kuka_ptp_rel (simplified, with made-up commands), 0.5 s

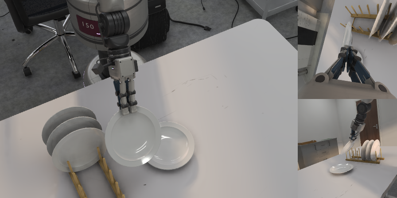R joints -29 35 107 -24 -1 94, 579 305 232, 55 31 -77, -47 -65 -60, 4. Torso joints 59. Camera 1203 591 1227, -55 -19 -81, -31 95 -2

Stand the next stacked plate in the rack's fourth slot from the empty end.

PTP_REL {A1 -3.52, A2 3.65, A3 -22.13, A4 -8.52, A5 34.64, A6 5.42}
GRIP(0.0)
